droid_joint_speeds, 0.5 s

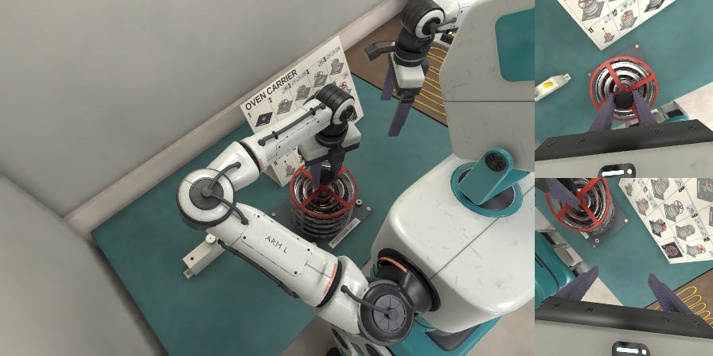R joints 123 43 -95 114 -61 96 19, 365 -164 263, 0 0 -100, 78 -62 0, 116. L joints 114 27 -95 115 112 -86 72, 349 66 193, 0 0 -100, -25 -97 0, 40. Torso joints 384. Base. Camera 31 403 895, 49 -27 -83, -58 -81 -8

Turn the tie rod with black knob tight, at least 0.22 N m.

[0.00, 0.00, 0.00, 0.00, 0.00, 0.00, 0.00, 0.10, -0.21, 0.01, 0.22, 0.01, -0.12, -0.18, -1.98, 1.00, 0.001, 0.000, 0.000, 0.000]
